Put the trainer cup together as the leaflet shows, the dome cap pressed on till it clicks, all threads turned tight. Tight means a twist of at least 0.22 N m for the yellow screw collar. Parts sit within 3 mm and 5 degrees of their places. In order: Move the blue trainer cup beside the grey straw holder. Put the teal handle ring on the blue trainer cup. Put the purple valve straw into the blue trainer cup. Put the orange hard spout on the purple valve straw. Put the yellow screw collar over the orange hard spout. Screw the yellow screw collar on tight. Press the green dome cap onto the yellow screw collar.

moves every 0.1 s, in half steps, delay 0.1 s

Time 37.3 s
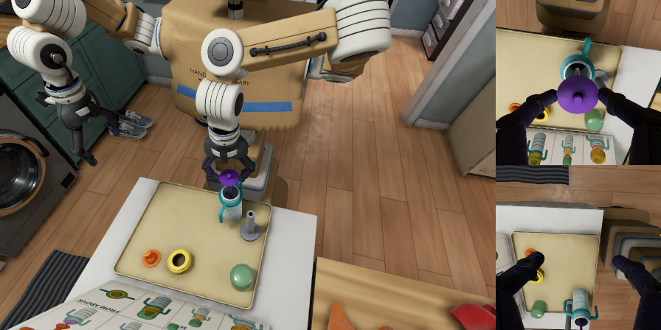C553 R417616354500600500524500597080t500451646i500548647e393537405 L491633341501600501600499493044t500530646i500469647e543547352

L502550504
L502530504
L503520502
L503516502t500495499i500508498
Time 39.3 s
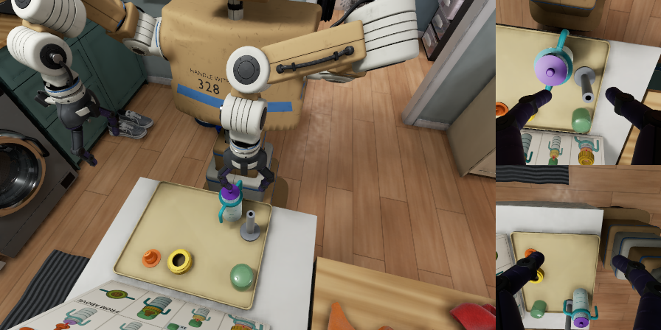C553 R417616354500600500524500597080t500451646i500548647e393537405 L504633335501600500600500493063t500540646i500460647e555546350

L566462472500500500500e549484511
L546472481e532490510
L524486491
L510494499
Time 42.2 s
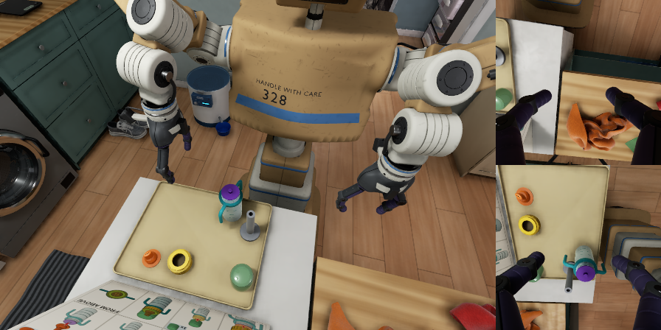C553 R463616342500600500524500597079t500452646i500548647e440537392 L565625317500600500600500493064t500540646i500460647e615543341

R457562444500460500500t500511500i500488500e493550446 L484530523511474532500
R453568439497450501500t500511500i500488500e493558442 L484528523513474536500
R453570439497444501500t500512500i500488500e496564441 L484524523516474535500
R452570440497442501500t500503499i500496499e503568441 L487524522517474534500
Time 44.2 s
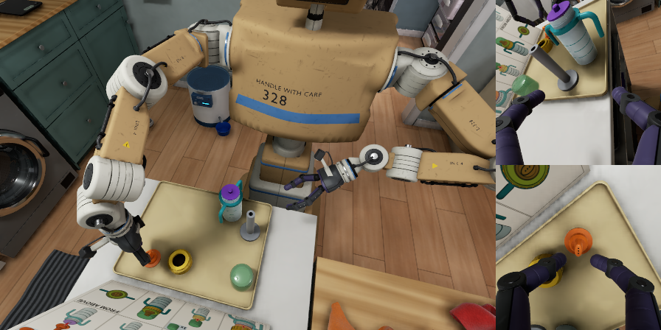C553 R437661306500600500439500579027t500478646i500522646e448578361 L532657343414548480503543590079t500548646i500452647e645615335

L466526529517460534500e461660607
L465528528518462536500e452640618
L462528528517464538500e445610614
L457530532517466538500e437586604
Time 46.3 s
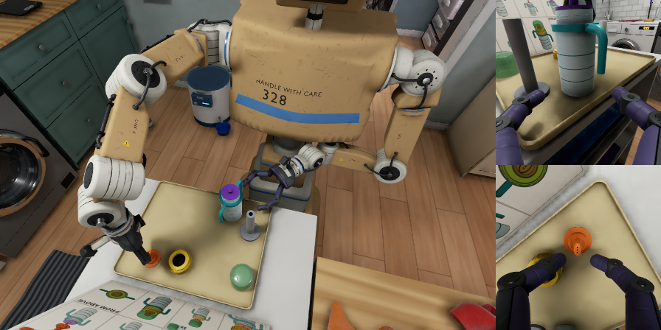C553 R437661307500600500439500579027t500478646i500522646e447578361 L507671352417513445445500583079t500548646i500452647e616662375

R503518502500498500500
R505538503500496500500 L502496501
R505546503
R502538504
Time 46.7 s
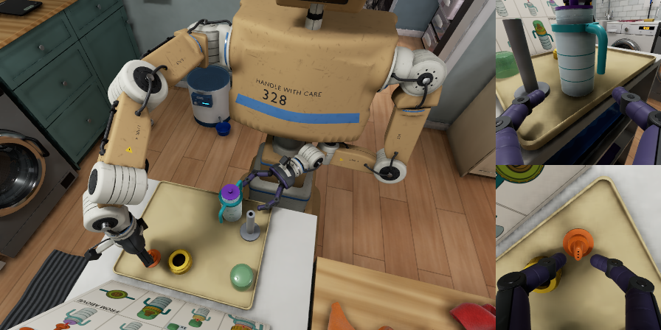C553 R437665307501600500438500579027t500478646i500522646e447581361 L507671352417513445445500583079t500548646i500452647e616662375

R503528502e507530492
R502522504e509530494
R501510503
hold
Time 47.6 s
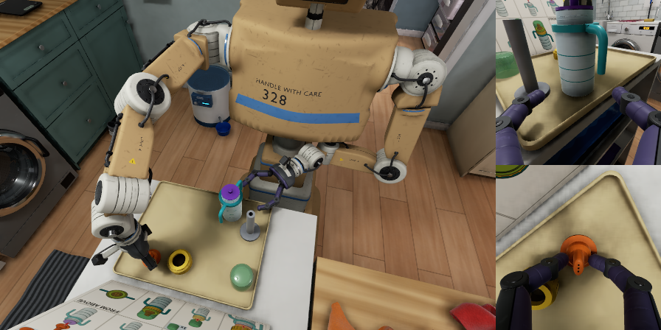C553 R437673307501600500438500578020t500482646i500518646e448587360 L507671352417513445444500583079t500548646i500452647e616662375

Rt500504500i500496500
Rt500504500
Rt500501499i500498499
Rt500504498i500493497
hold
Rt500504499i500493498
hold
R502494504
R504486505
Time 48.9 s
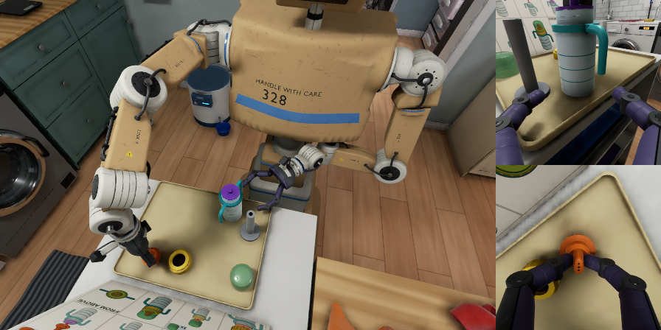C553 R438669307500600500438500578009t500487645i500513645e446583361 L507671352417513445445500583079t500548646i500452647e616662375

R563434543500486500500t500504499
R573428549500482500500e482434529
R578428552503478499500e498432527
R580432553503476499500e507436523
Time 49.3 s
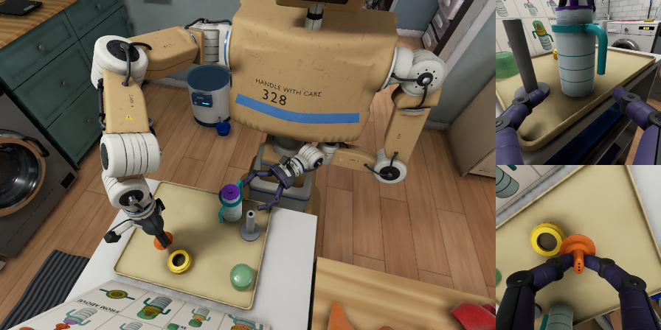C553 R448656313500600499432501573008t500487645i500512645e440570367 L507671352417513445445500583079t500548646i500452647e616662375

R583436555503474499500e514442520
R585444556503476499500e521444520
R589450558503476499500e526452516
R590456559503478499500e526462511
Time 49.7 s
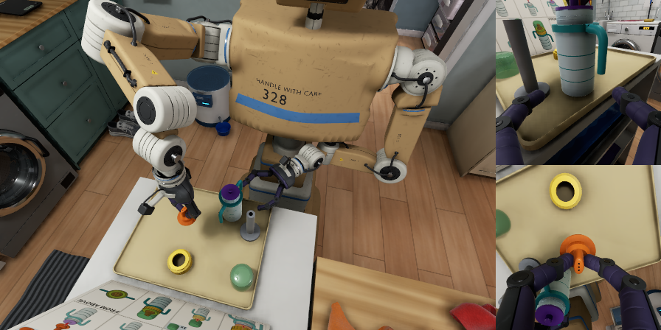C553 R466642325500600499419500559008t500487645i500513645e441557372 L507671352417513445445500583079t500548646i500452647e616662375

R590462557503480499500e526472507
R581470552504484498500e528478503
R566478542504488498500
R549486532501494498500
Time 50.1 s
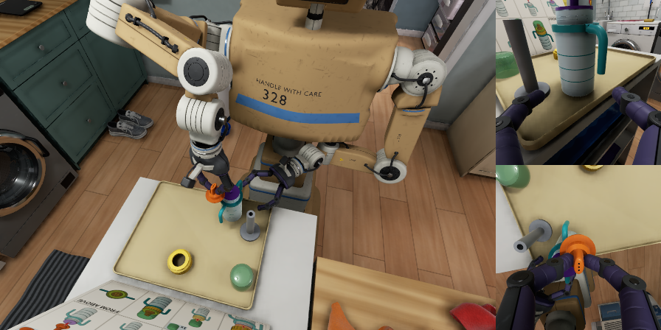C553 R482635335499600499412500548008t500487645i500513645e446550374 L507671352417513445445500583079t500548646i500452647e616662375

R531500521501496498500
R518512513
R508512507
hold
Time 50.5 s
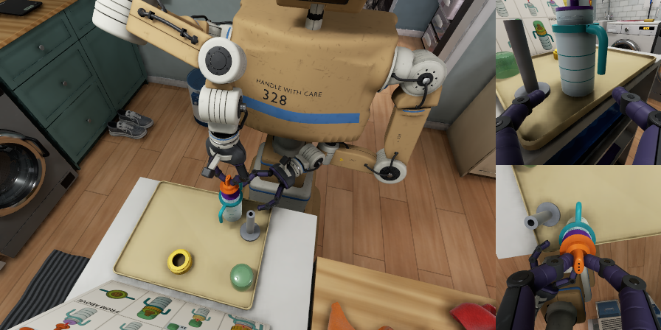C553 R491633341500600500410500544008t500487645i500513645e449549374 L507671352417513445444500583079t500548646i500452647e616662375

hold
hold
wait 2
R500498500
hold
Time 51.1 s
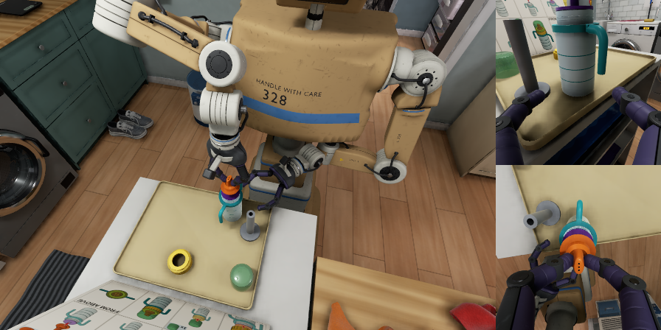C553 R491635341500600500410500544008t500487645i500513645e449550373 L507671352417513445444500583079t500548646i500452647e616662375

hold
hold
R502502501501494503500
R502506501500486504500
R502508501501484505500
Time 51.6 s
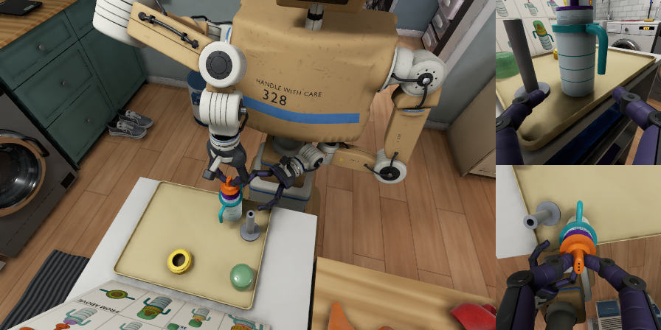C553 R491635341500600501409500542008t500487645i500513645e450550373 L507671352417513445444500583079t500548646i500452647e616662375

R502508501501484505500
R502510501501488503500
R502512501499494502500
R501514503
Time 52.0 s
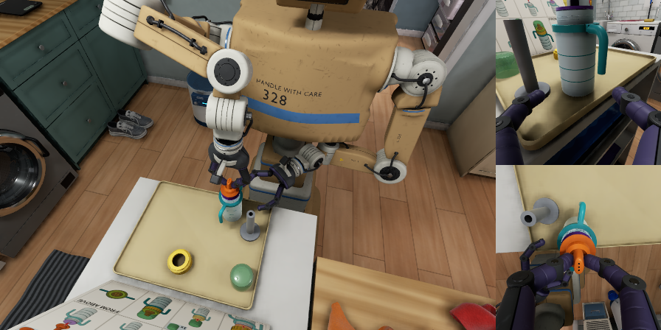C553 R491637341497600501406496533008t500487645i500513645e452550372 L507671352417513445444500583079t500548646i500452647e616662375

R501514503i500495499
R501508503t500501500i500498500
Rt500499500i500501500
Rt500497500i500503500
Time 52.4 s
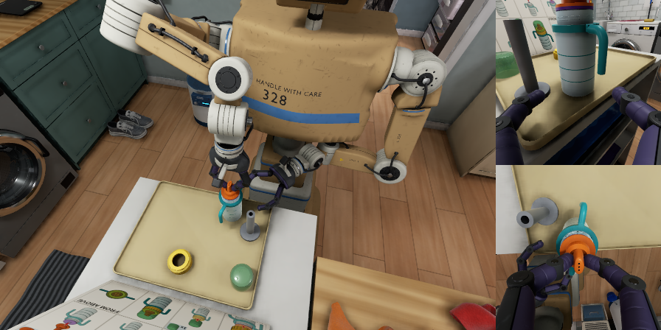C553 R491640341496600501405496532009t500487645i500513645e452552371 L507671352417513445444500583079t500548646i500452647e616662375

Rt500495500i500506500
Rt500492500i500508500
Ri500506501
hold
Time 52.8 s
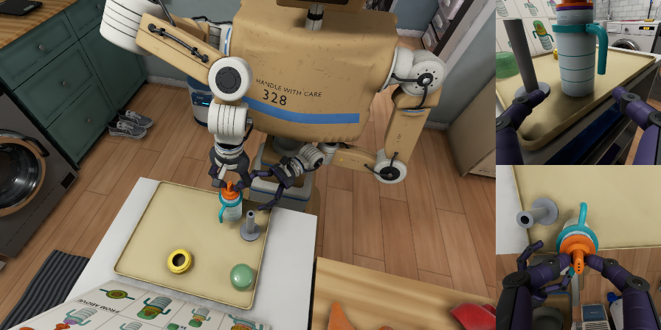C553 R491641341496600501405496532019t500482645i500518645e452552371 L507671352417513445444500583079t500548646i500452647e616662375

R501494503
R501478503
R499460502t500493500i500507500
R497456498t500481500i500519500
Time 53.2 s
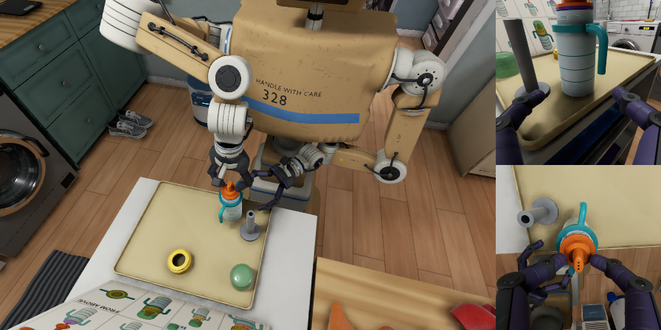C553 R491639341496600501405496532026t500478645i500521646e452551371 L507671352417513445444500583079t500548646i500452647e616662375

R494466491t500478500i500523500e508478514
R484488483t500484500e506488506
R473508472500502500500
R458528458500504500500
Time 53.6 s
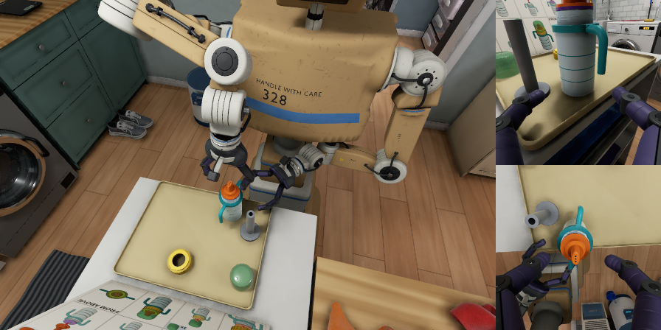C553 R489633339496600501405496532068t500457646i500542647e453547374 L507671352417513445444500583079t500548646i500452647e616662375

R447540445499506497500
R441544439499508497500
R436546436497508498500
R436546436497508498500
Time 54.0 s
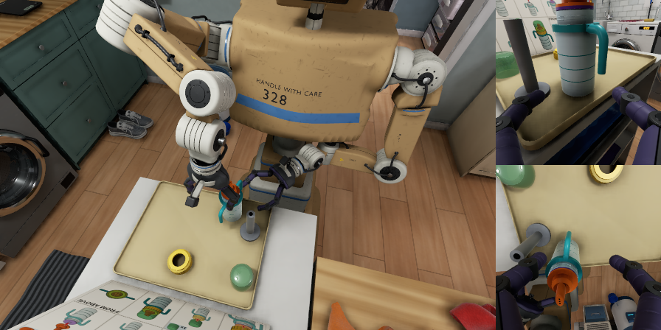C553 R479640328498600502407497536074t500454646i500545646e451553370 L507671352417513445444500583079t500548646i500452647e616662375

R439546435497508498500
R439546435497508501500
R439546435497508501500e519568465
R447542445e522572467
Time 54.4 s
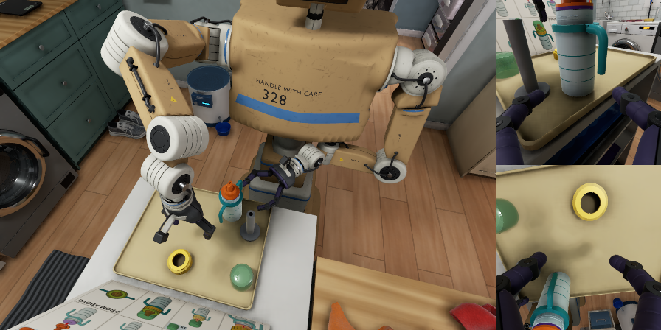C553 R466651314500600501409499541074t500454646i500545646e452563364 L507671352418513445444500583079t500548646i500452647e616662375

R459542456498504499500e528570470
R476538474e522552479
R492534490e510536487
R500520500e500520493
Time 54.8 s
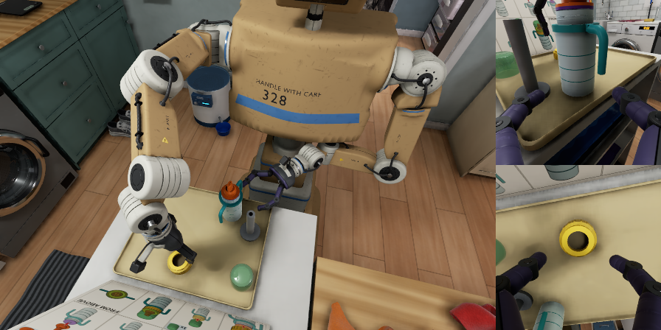C553 R457660304501600501410500544074t500454646i500545646e457576359 L507671352418513445444500583079t500548646i500452647e616662375

R501506503497500501500e498510499
hold
hold
hold
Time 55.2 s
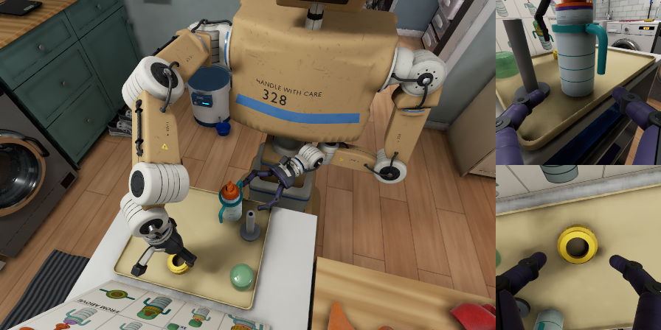C553 R457662304500600500410500544074t500454646i500545646e456578358 L507671352417513445445500583079t500548646i500452647e616662375

R502498504
L491500495t500499500i500501500
L477502484
R502510504 L466504475
R502532504 L462504474e465494476
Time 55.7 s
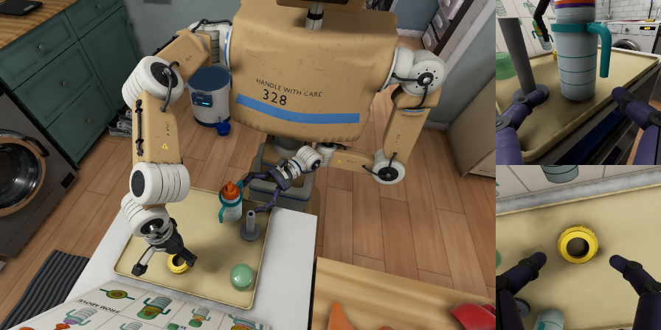C553 R457663304500600500410500544074t500454646i500545646e456578358 L504672349418513445444500583078t500547646i500453647e614662374

R504546505 L463504475
R503544502e509542494 L464502478
R502536504e509542494 L469502479
R502528504e508530495 L473500483
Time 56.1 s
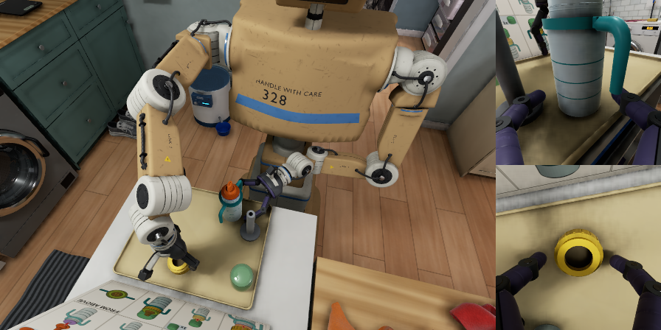C553 R458672304500600500410500544074t500454646i500545646e457584357 L496673344417512445444500583078t500547646i500453647e607661371

R501518505t500506500i500495500 L481500489t500496500i500505500
R502506504 L491498495
Ri500495500 Lt500496500i500505500
R502498504t500505500i500495500 Lt500495500i500505500
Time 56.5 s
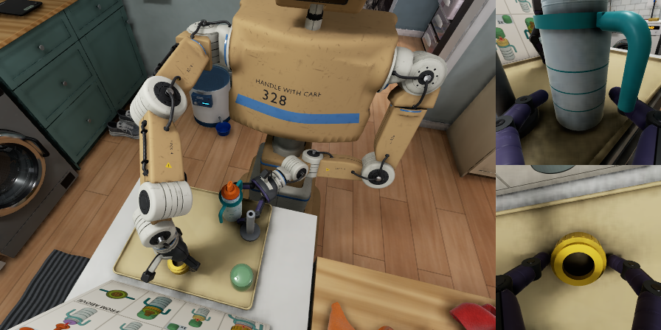C553 R458675304500600500410500544065t500459646i500541646e457587357 L492673341418513445444500583071t500544646i500457647e604660370

Rt500505500i500495500 L501498503t500495500i500505500
Rt500505500i500495500 Lt500495500i500505500
Rt500503500i500495500 Lt500495500i500505500
Rt500511498i500482497 Lt500495500i500505500
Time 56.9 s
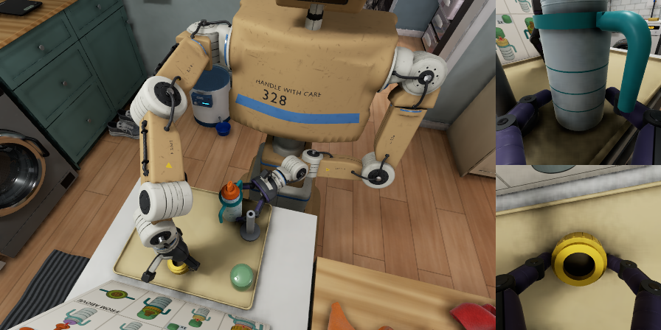C553 R458676304500600500410500544059t500463646i500538646e457587357 L492673341417513445444500583061t500539646i500461647e604660370

Rt500520495i500470492 Lt500499500i500505500
Rt500523494i500467490 Lt500497500i500505499
Rt500524494i500466490 Lt500488498i500518496
Lt500479495i500529491
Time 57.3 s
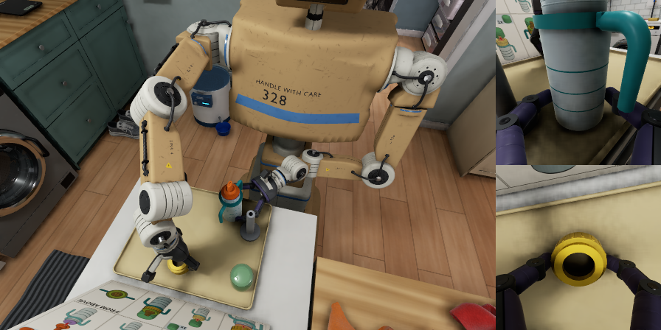C553 R458676304500600500410500544055t500464645i500536646e457587357 L492673341417513445444500583056t500537646i500465647e604660370

R501494503 Lt500477494i500533490
R501488503 Lt500476494i500533490
R503474507
R505456508500498500500
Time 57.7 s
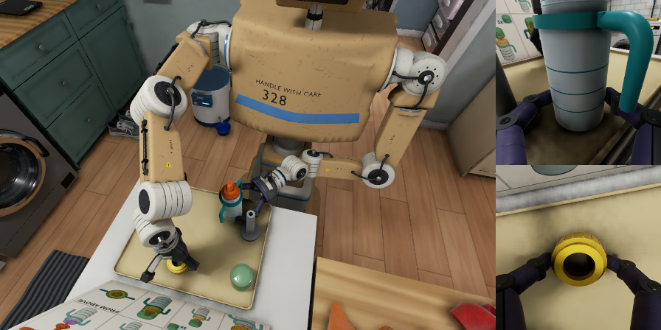C553 R458674304500600500410500544055t500465646i500536646e457587357 L492673341417513445445500583052t500535646i500466646e604660370

R511436516500492500500
R525420529500480500500
R534408540500466500500
R537406543502458501500
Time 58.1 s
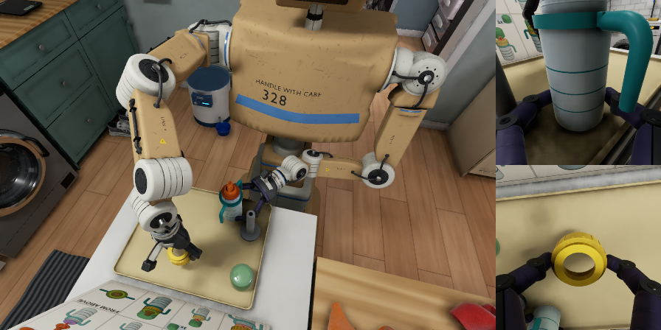C553 R461661307500600499406500534055t500465646i500536646e453577359 L492673341417513445445500583052t500535646i500466646e604660370

R537408543503450499500
R537408543503444499500
R539408544503440499500
R545412549503436499500e518424536
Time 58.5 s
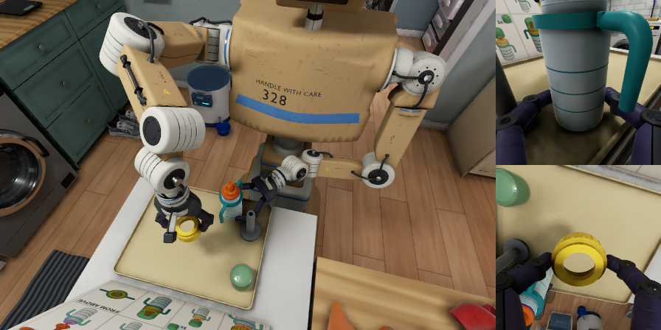C553 R468642315500600499400500498055t500465646i500536646e450562366 L492673341417513445445500583052t500535646i500466646e604660370

R552428557503434499500
R560444567502434501500
R562466571500442500500
R564486572501452498500
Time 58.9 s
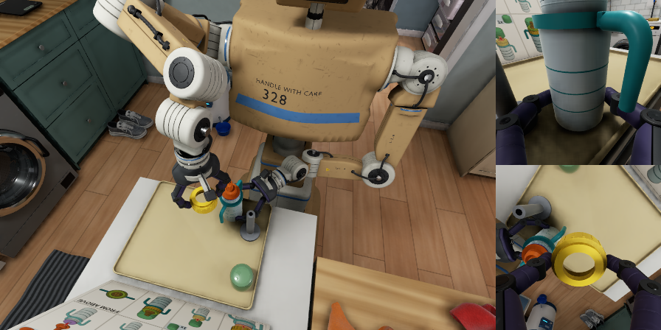C553 R479629327499600499411499454055t500465646i500536646e451548374 L492673341417513445444500583052t500535646i500466646e604660370

R557500565503464499500
R547506550503476499500
R535510535503488499500
R520518521503494499500
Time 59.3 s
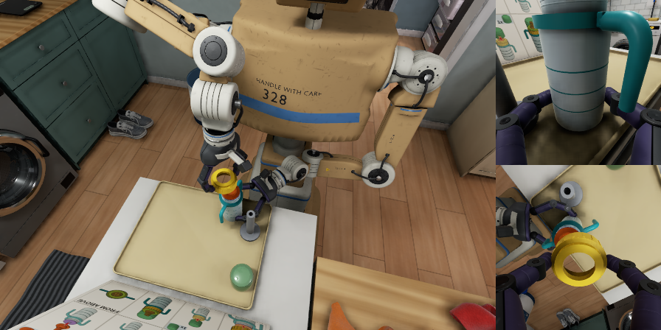C553 R488629338499600499423499436055t500465646i500536646e451544377 L492673342417513445445500583052t500535646i500466646e604660370

R511518513
hold
hold
R502498501
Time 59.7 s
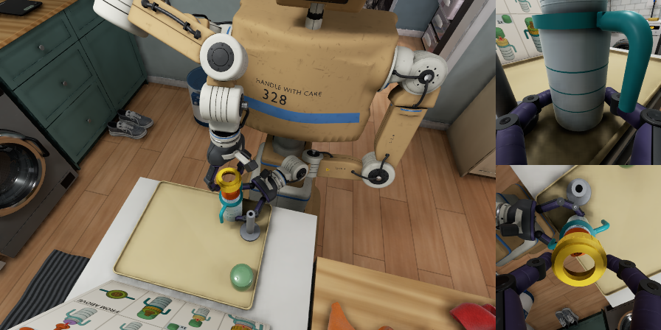C553 R491632341500600500425500434055t500465646i500536646e451546376 L492673341417513445444500583052t500535646i500466646e604660370

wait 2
R502520504
R504542505
R504548505
R502540504
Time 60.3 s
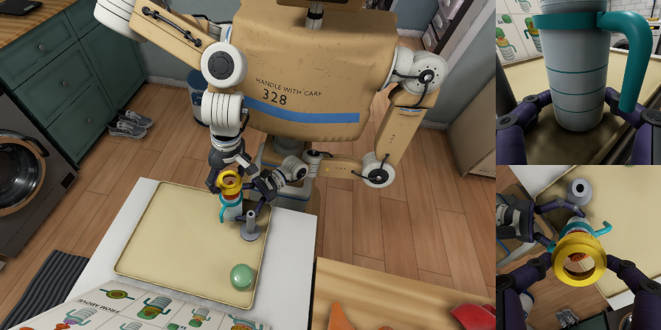C553 R491637341500600501425500434055t500465646i500536646e451548374 L492673342417513445444500583052t500535646i500466646e604660370

R501530503
R501520503
R501514503
R501512503498500499500
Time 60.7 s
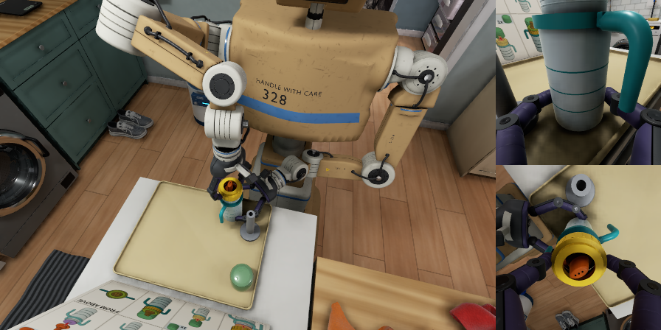C553 R491643341500600501425500434055t500465646i500536646e451552371 L492673341417513445444500583052t500535646i500466646e604660370

R501512503
R501512503
hold
R502500501
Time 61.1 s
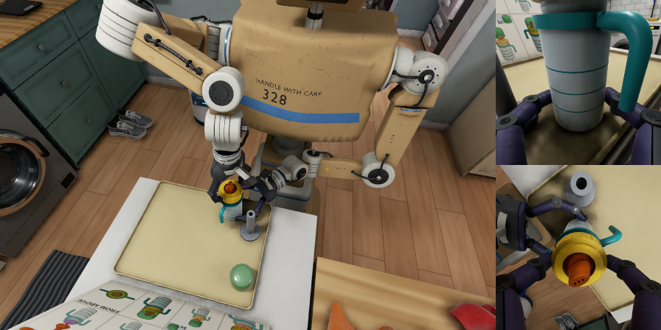C553 R491647341500600500425500434055t500465645i500536646e450554370 L492673341417513445444500583052t500535646i500466646e604660370

hold
hold
R502500501500544500500
R502500501500588500500
R502502501500610500500e497514493
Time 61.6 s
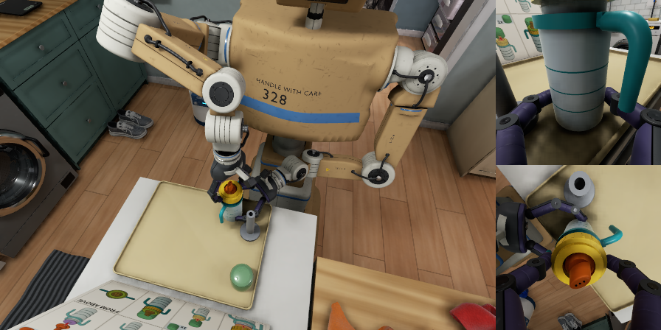C553 R492647341500600500418500442055t500465645i500536646e450555369 L492673341417513445444500583052t500535646i500466646e604660370

R502502501500612500500
R501500503500612500500
R501500503500612500500
R499502502502612501500e500512493
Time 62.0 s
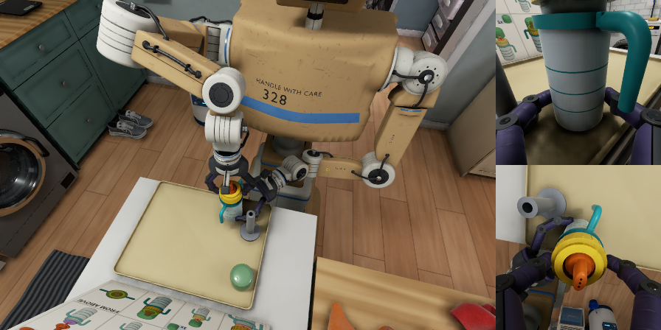C553 R492647341501600500402501517055t500465645i500536646e448558368 L492673341417513445445500583052t500535646i500466646e604660369

R500502500502612501500e505498499
R502500501500614500500
R501500503500612500500
R499502502500614500500e501502498
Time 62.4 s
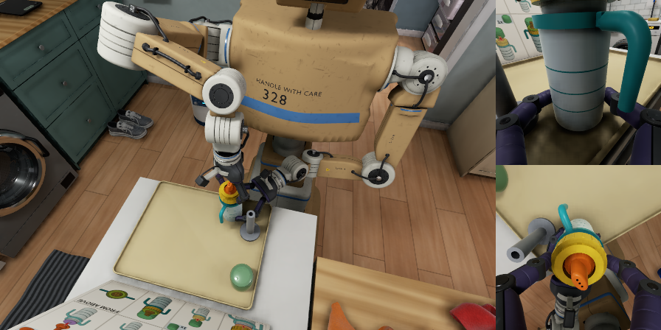C553 R492647341500600500443500582055t500465645i500536646e448558368 L492673341417513445445500583052t500535646i500466646e604660369

R499500502500614500500
R501500503502612501500e502504497
R501502503502614501500e504502498
R501502503500612500500e504498500
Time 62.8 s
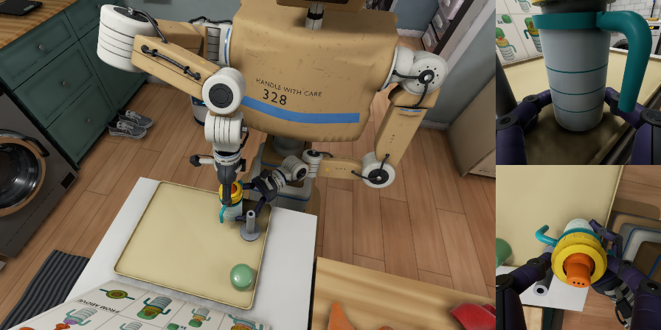C553 R491647341500600500520500598055t500465645i500536646e448559368 L492673341417513445445500583052t500535646i500466646e604660370

R501500503500614500500
R499500502500612500500e501502498
R501502503500614500500e503498499
R501500503500614500500
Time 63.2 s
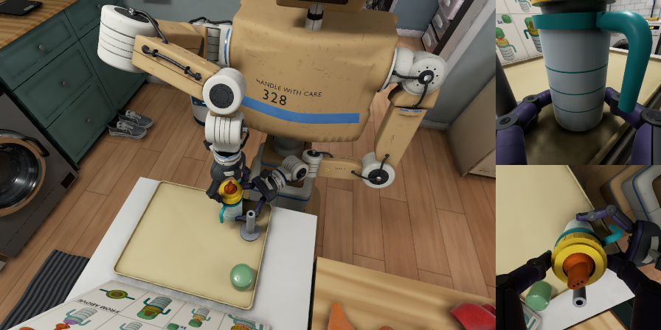C553 R491647341500600499584500554055t500465645i500536646e448559368 L492673341417513445445500583052t500535646i500466646e604660369

R501500503501614498500e498510496
R501502503501612498500e500500500
R501500503500614500500
R501500503500614500500e500508496
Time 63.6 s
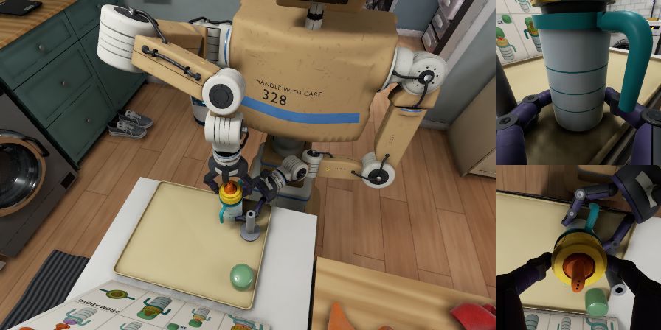C553 R491647341500600500597500478055t500465645i500536646e448559368 L492673341417513445445500583052t500535646i500466646e604660369

R501502503501614498500e503500499
R501500503501612498500
R501500503500604500500t500518496i500474494
R502502501500570500500t500506499i500491499
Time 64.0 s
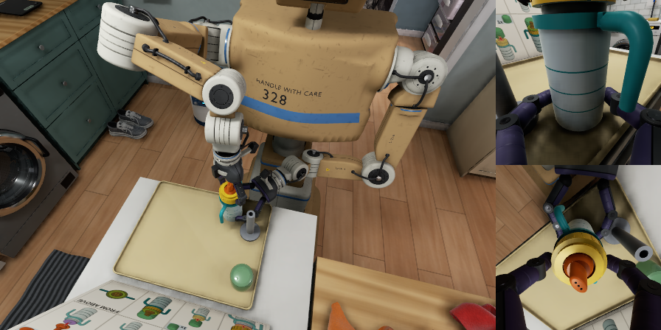C553 R491647341500600500552500415055t500465645i500536646e448559368 L492673341417513445445500583052t500535646i500466646e604660369

Rt500499500i500501500
R501500503500506500500t500497500i500503500
Rt500495500i500505500
Rt500493500i500506500
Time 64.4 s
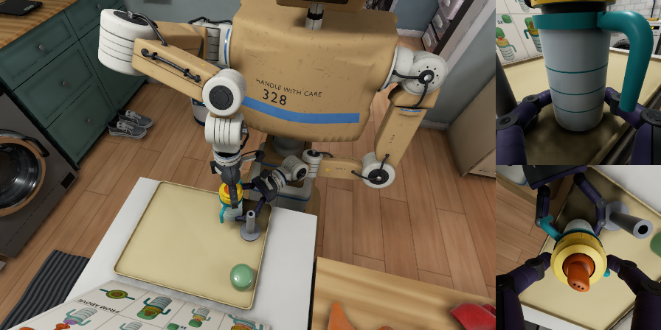C553 R491648341500600500524500403059t500462646i500538646e448560367 L492673341417513445445500583052t500535646i500466646e604660369

Rt500495500i500504500
hold
R502498501500494500500
R502498501500456500500e505490503
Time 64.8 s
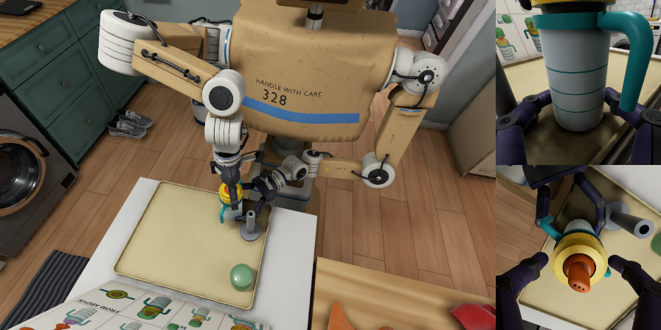C553 R491648341500600500524500403070t500456646i500543646e448560367 L492673341417513445445500583052t500535646i500466646e604660370

R502498501500412500500
R502496501498390499500
R501496503498388499500
R501496503500388500500e510482506
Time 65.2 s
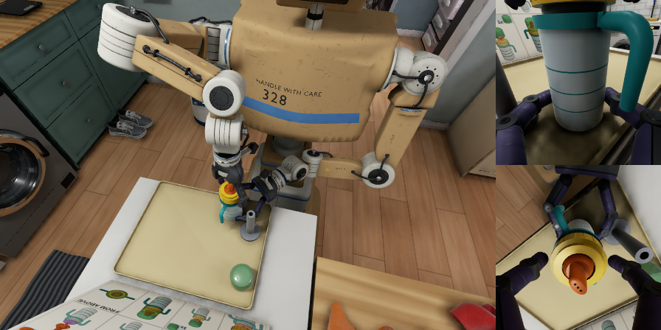C553 R491648341500600500561500421070t500456645i500543646e449558368 L492673341417513445444500583052t500535646i500466646e604660370

R501498503499388502500
R502498501499386502500
R502498501500388500500
R502496501500386500500e510484506
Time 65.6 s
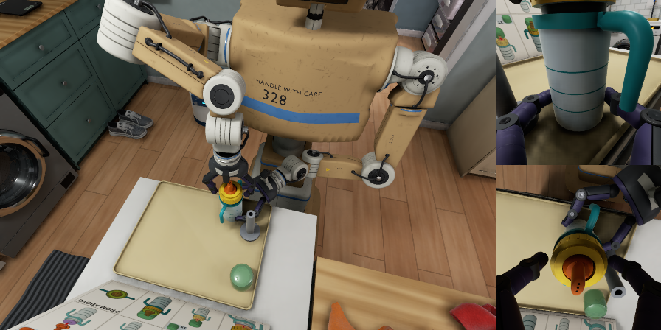C553 R491648341500600500600500500070t500456645i500543646e450555369 L492673341417513445444500583052t500535646i500466646e604660370

R502496501500386500500
R502498501500388500500
R502498501500386500500e512484507
R502498501498386499500
